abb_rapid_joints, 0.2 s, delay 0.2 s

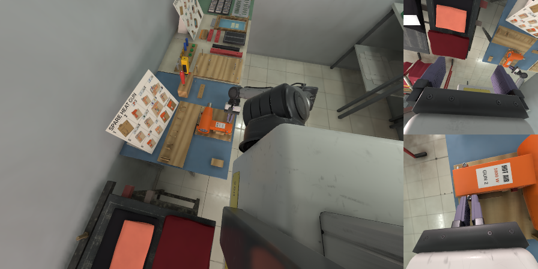R joints -52 36 28 91 91 -79 54, 64 -491 926, 3 65 -76, 100 -5 0, 8. L joints 124 32 -94 101 121 -99 70, 454 119 1521, 0 0 -100, 0 -100 0, 94. Torso joints 588. Base. Head -80 69. Camera 170 -55 1711, 6 -36 -93, -98 -17 0
T_ROB_R: MoveAbsJ [-51.9,36.0,27.7,91.2,91.0,-79.3,53.5], vmax, fine, tool0;
T_ROB_R: g_MoveTo 8.1;
T_ROB_L: MoveAbsJ [123.9,32.4,-94.0,100.7,120.9,-98.6,69.6], vmax, fine, tool0;
T_ROB_L: g_MoveTo 94.0;
Set_torso [587.6];
Set_base [0.0,0.0,0.0];
Set_head [-80.0,68.7];

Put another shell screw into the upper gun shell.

T_ROB_R: MoveAbsJ [-51.5,35.8,27.2,90.5,90.8,-79.2,53.2], vmax, fine, tool0;
T_ROB_R: g_MoveTo 5.3;
Set_base [-0.1,0.0,0.0];
Set_head [-79.9,68.7];
